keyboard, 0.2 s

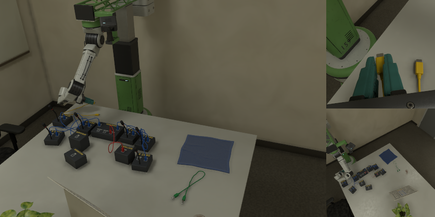R -603 1225 2176, 80 53 26, 30 0 -95, 14. Base. Camera 1314, -2 51 86, 100 3 0

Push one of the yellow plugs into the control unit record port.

> x14 B 0 13 0.0
